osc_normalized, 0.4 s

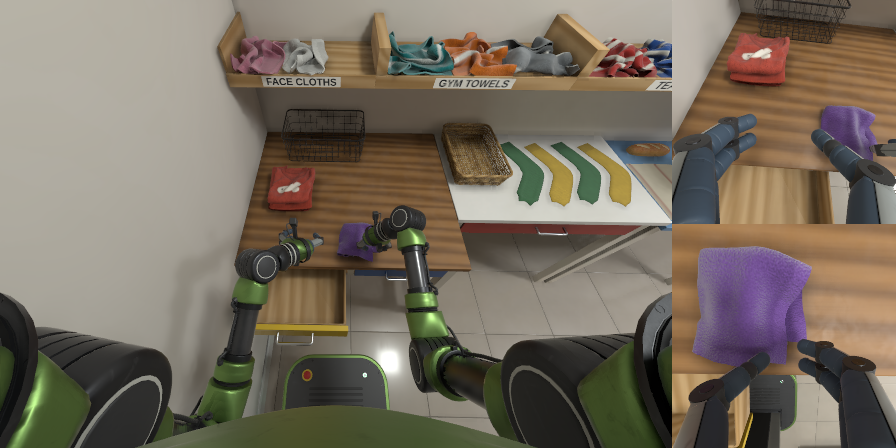R 521 -131 835, 18 -2 -98, 10 -99 4, 30, tips 0 -24 146, 12 23 147, -12 23 147. L 497 102 957, 74 -1 -67, -2 -100 0, 60, tips 0 39 146, 12 -38 147, -12 -38 147. Base. Head 0 57. Camera 102 0 1639, 54 0 -84, 0 -100 0

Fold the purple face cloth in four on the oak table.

[-0.029, 0.069, -0.135, 0.062, 0.147, -0.328, 0.52, 0.000, 0.000, 0.000, 0.000, 0.000, 0.000, 0.000, 0.000, 0.000, -0.039, 0.059, 0.060, -0.004, -0.185, -0.006, 0.04, 0.000, 0.000, 0.000, 0.000, 0.000, 0.000, 0.000, 0.000, 0.000, 0.000, 0.000, 0.000, 0.000, 0.000]
